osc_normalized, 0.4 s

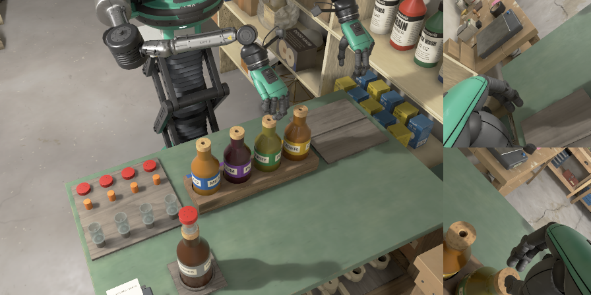R 585 50 246, -1 -2 -100, 98 22 -1, 11, tips 15 34 123, 23 59 125, 6 60 125, -10 40 66, -21 40 59. L 521 342 257, 0 -1 -100, -100 -7 0, 53, tips 15 -13 124, 24 -80 126, 7 -81 125, -10 -40 66, -22 -40 59. Base. Camera 1367 -437 1043, -65 27 -71, 41 91 -3

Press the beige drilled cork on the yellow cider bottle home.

[0.001, 0.359, -0.017, 0.007, 0.003, 0.114, 0.78, -0.002, -0.021, 0.009, 0.002, 0.015, 0.003, 0.001, 0.010, 0.002, 0.004, 0.002, -0.001, -0.002, -0.006, 0.006, 0.000, 0.000, 0.000, 0.000, 0.000, 0.000, -0.10, 0.000, 0.000, 0.000, 0.000, 0.000, 0.000, 0.000, 0.000, 0.000, 0.000, 0.000, 0.000, 0.000, 0.000, 0.000, 0.000, 0.000, 0.000]
